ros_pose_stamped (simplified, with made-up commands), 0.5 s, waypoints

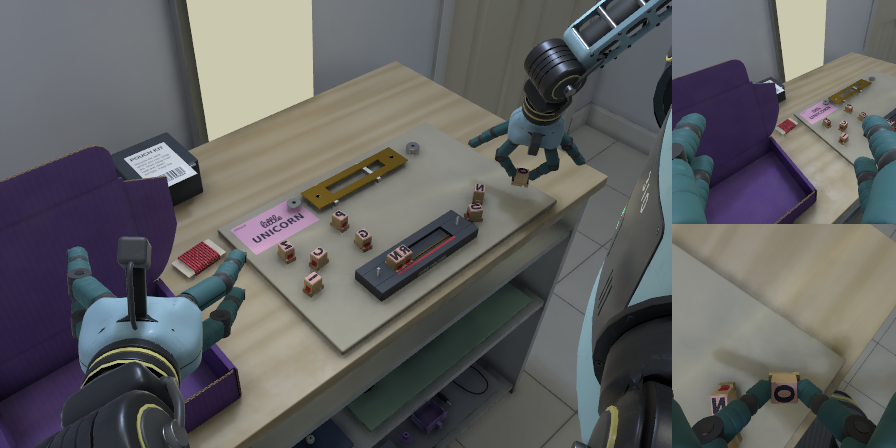R 258 -486 74, 6 -28 -96, -98 -20 -1, 112, tips 19 -89 118, 19 89 118, -19 16 131, -19 -16 131. L 466 164 319, 54 -77 -34, -83 -54 -12, 112, tips 19 66 131, 19 -66 131, -19 -66 131, -19 66 131. Base. Camera 172 415 720, 32 -65 -68, -89 -45 1
right_pose: {position: {x: 0.2578, y: -0.4859, z: 0.0743}, orientation: {x: 0.765, y: -0.627, z: 0.116, w: 0.091}}
right_gripper: {position: 0.1117}
right_thumb: {thumb_x: 0.0186, thumb_y: -0.0891, thumb_z: 0.1178}
right_index: {index_x: 0.0186, index_y: 0.0889, index_z: 0.1180}
right_middle: {middle_x: -0.0186, middle_y: 0.0162, middle_z: 0.1309}
right_ring: {ring_x: -0.0186, ring_y: -0.0160, ring_z: 0.1307}
left_pose: {position: {x: 0.4656, y: 0.1642, z: 0.3192}, orientation: {x: 0.701, y: -0.423, z: 0.526, w: 0.229}}
left_gripper: {position: 0.1117}
left_thumb: {thumb_x: 0.0186, thumb_y: 0.0661, thumb_z: 0.1310}
left_index: {index_x: 0.0186, index_y: -0.0661, index_z: 0.1310}
left_middle: {middle_x: -0.0186, middle_y: -0.0661, middle_z: 0.1310}
left_ring: {ring_x: -0.0186, ring_y: 0.0662, ring_z: 0.1310}
base: {forward: 0.0000, left: 0.0000, turn_left: 0.000}

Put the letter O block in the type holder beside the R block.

right_pose: {position: {x: 0.3098, y: -0.3638, z: 0.0914}, orientation: {x: 0.655, y: -0.741, z: 0.098, w: 0.110}}
right_thumb: {thumb_x: 0.0186, thumb_y: -0.0885, thumb_z: 0.1177}
right_index: {index_x: 0.0186, index_y: 0.0883, index_z: 0.1180}
right_middle: {middle_x: -0.0186, middle_y: 0.0027, middle_z: 0.1261}
right_ring: {ring_x: -0.0186, ring_y: -0.0027, ring_z: 0.1259}
left_pose: {position: {x: 0.4661, y: 0.1646, z: 0.3189}, orientation: {x: 0.701, y: -0.423, z: 0.526, w: 0.230}}
base: {forward: -0.0002, left: -0.0001, turn_left: 0.000}
